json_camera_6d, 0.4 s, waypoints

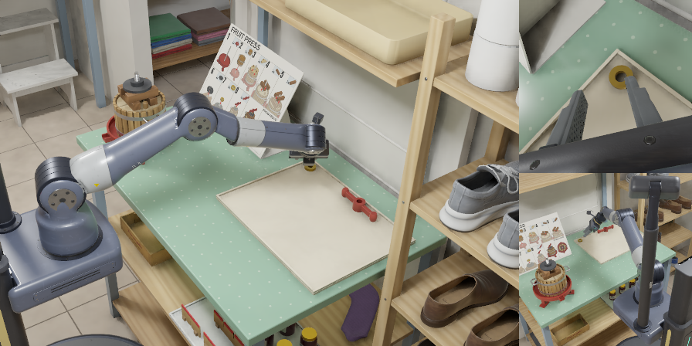R 138 -51 2041, -1 18 98, 100 0 1, 44. Base. Camera 2093, 2 -81 -59
{"arm": {"position": [0.138, -0.051, 2.041], "rotation": [0.001, -0.984, 0.177, 1.000, 0.002, 0.010], "gripper": 0.044}, "base": [0.000, 0.000, 0.000]}

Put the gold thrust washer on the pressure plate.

{"arm": {"position": [0.161, -0.039, 2.045], "rotation": [-0.005, -0.986, 0.168, 1.000, -0.004, 0.009], "gripper": 0.044}, "base": [0.000, 0.000, 0.000]}
